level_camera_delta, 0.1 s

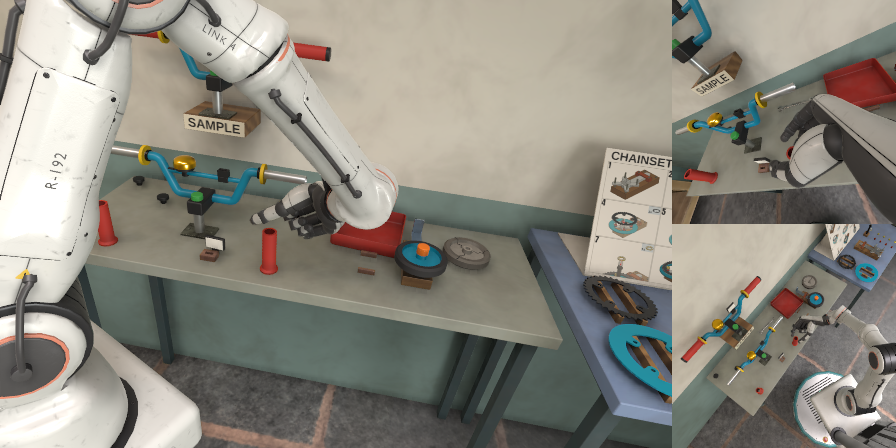R -98 431 728, -83 53 18, 36 26 90, 25, tips 21 34 176, 21 99 178, 9 62 105, -14 57 94, -30 56 85. Base. Camera 1377, 5 52 85, 99 -10 0

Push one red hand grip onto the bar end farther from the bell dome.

R518513493512506488499t500500501i500501500m500500500r500500500l500500501 B500500500
